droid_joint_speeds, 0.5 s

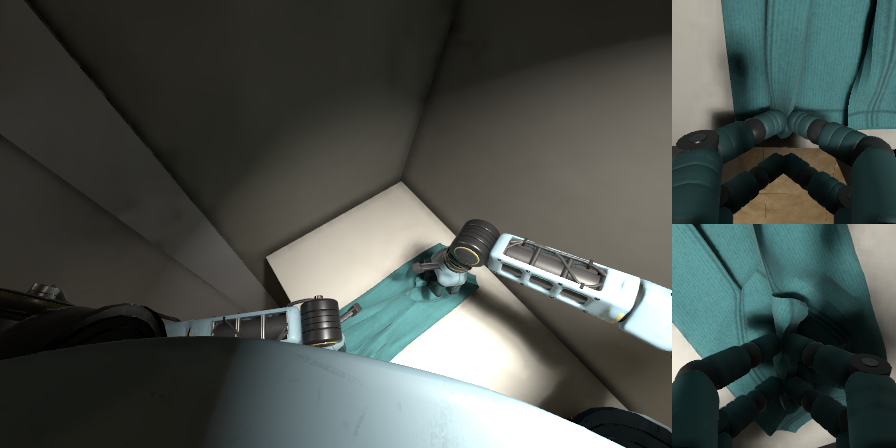R joints 49 51 -87 107 56 -70 43, 375 -199 56, 0 0 -100, 95 31 0, 0, tips 18 -9 128, 19 6 127, -19 7 128, -19 -8 128. L joints 1 28 -69 119 10 -93 117, 186 51 35, 0 0 -100, -71 -71 0, 0, tips 18 9 127, 19 -6 127, -19 -5 127, -19 5 127. Torso joints 834. Base. Camera 118 12 717, 49 10 -87, 19 -98 0

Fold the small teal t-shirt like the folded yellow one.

[-0.09, 0.00, -0.01, -0.08, -0.06, 0.10, 0.06, 1.00, 0.000, 0.000, 0.000, 0.000, 0.000, 0.000, 0.000, 0.000, 0.000, 0.000, 0.000, 0.000, -0.01, -0.02, -0.02, -0.06, -0.03, 0.04, 0.00, 1.00, 0.000, 0.000, 0.000, 0.000, 0.000, 0.000, 0.000, 0.000, 0.000, 0.000, 0.000, 0.000, 0.000, 0.000, 0.000, 0.000]
